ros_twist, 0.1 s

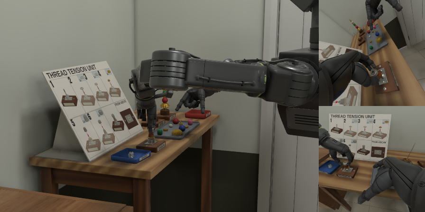R 487 -22 110, -2 63 -78, 100 4 0, 61, tips 13 -11 103, 13 89 104, 5 37 63, -9 33 56, -18 33 50. L 544 135 68, 0 0 -100, -50 87 0, 24, tips 13 -21 104, 20 -57 105, 5 -58 105, -8 -34 55, -18 -33 49. Base. Camera -281 1354 409, 54 -83 -18, -84 -54 0

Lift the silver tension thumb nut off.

right_twist: {linear: {x: 0.000, y: 0.000, z: 0.000}, angular: {x: 0.00, y: 0.00, z: 0.00}}
right_gripper: {position: 0.061}
right_thumb: {thumb_x: 0.000, thumb_y: 0.000, thumb_z: 0.000}
right_index: {index_x: 0.000, index_y: 0.000, index_z: 0.000}
right_middle: {middle_x: 0.000, middle_y: 0.000, middle_z: 0.000}
right_ring: {ring_x: 0.000, ring_y: 0.000, ring_z: 0.000}
right_little: {little_x: 0.000, little_y: 0.000, little_z: 0.000}
left_twist: {linear: {x: 0.000, y: 0.000, z: 0.000}, angular: {x: 0.00, y: 0.00, z: 0.00}}
left_gripper: {position: 0.017}
left_thumb: {thumb_x: 0.000, thumb_y: 0.000, thumb_z: 0.000}
left_index: {index_x: 0.000, index_y: 0.000, index_z: 0.000}
left_middle: {middle_x: 0.000, middle_y: 0.000, middle_z: 0.000}
left_ring: {ring_x: 0.000, ring_y: 0.000, ring_z: 0.000}
left_little: {little_x: 0.000, little_y: 0.000, little_z: 0.000}
cmd_vel: {linear: {x: 0.000, y: 0.000}, angular: {z: 0.00}}
